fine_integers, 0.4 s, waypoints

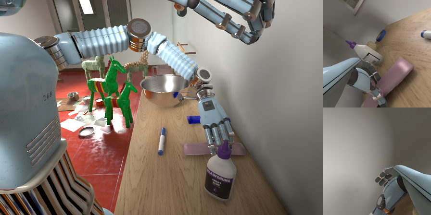R 556 -88 423, 36 69 -63, 81 -56 -14, 108, tips 16 23 126, 25 155 127, 7 155 127, -11 156 122, -28 156 103. L 629 41 28, 26 -5 -96, 5 100 -4, 53, tips 16 -55 128, 25 -125 127, 6 -125 127, -11 -132 123, -26 -129 106. Camera 461 -409 426, -1 88 -48, 100 -1 -4
55582,-8778,42283,-22079,-10641,-9396,10800,1609,2282,12634,2491,15525,12730,654,15509,12731,-1140,15581,12247,-2802,15589,10297,62867,4137,2828,691,28767,-680,5319,1634,-5530,12777,2472,-12503,12705,622,-12494,12722,-1107,-13178,12261,-2638,-12852,10573

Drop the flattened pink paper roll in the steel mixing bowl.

55488,-8659,42332,-22080,-10648,-9408,10800,1608,2283,12635,2493,15526,12730,655,15507,12731,-1141,15580,12247,-2804,15589,10297,61258,7931,10123,-208,28735,-1571,3819,1615,-5705,12785,2457,-12200,12704,625,-12422,12715,-1105,-13240,12260,-2637,-12913,10570
